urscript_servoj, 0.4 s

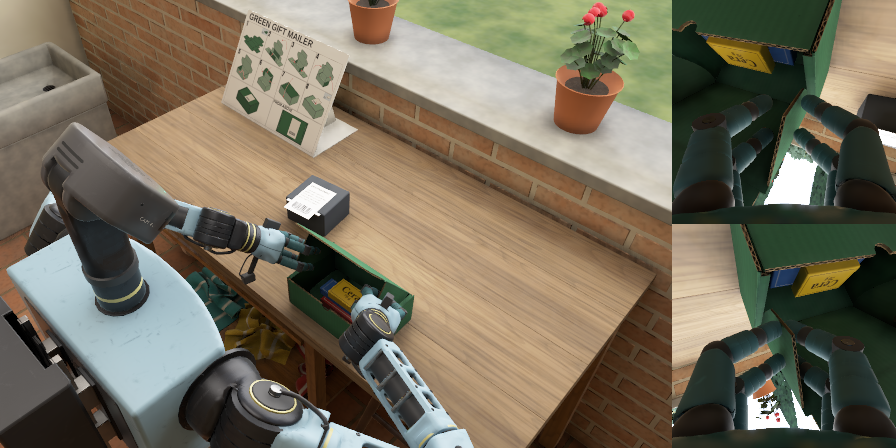R joints 55 64 -79 135 -157 49 172, 472 -101 128, 69 42 -60, -25 91 34, 0, tips 18 -8 127, 19 6 128, -19 8 128, -19 -5 127. L joints 45 62 -70 136 -160 53 171, 468 99 127, 70 -39 -59, 22 91 -34, 25, tips 19 23 131, 19 -18 131, -19 -18 131, -19 18 130. Torso joints 701. Base. Camera -116 -549 1045, 52 50 -69, 69 -72 0
servoj([0.9658, 1.1135, -1.3755, 2.3547, -2.7460, 0.8514, 3.0078]) # right
rq_move(255) # right
set_thumb([0.018, -0.008, 0.127]) # right
set_index([0.019, 0.006, 0.128]) # right
set_middle([-0.019, 0.008, 0.128]) # right
set_ring([-0.019, -0.005, 0.127]) # right
servoj([0.7918, 1.0737, -1.2154, 2.3743, -2.7870, 0.9308, 2.9818]) # left
rq_move(197) # left
set_thumb([0.019, 0.023, 0.131]) # left
set_index([0.019, -0.018, 0.131]) # left
set_middle([-0.019, -0.018, 0.131]) # left
set_ring([-0.019, 0.018, 0.130]) # left
set_torso([0.701])
set_base([0.000, 0.000, 0.0000])

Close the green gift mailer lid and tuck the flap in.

servoj([0.9616, 1.1162, -1.3745, 2.3521, -2.7539, 0.8403, 3.0127]) # right
set_thumb([0.018, 0.001, 0.124]) # right
set_index([0.019, -0.017, 0.111]) # right
set_middle([-0.019, -0.020, 0.107]) # right
set_ring([-0.019, 0.015, 0.115]) # right
servoj([0.9372, 1.3992, -1.1149, 2.3425, -1.7948, 0.6804, 2.2623]) # left
rq_move(200) # left
set_thumb([0.019, 0.021, 0.131]) # left
set_index([0.019, -0.020, 0.131]) # left
set_middle([-0.019, -0.020, 0.131]) # left
set_ring([-0.019, 0.020, 0.131]) # left
set_base([0.000, 0.000, 0.0002])
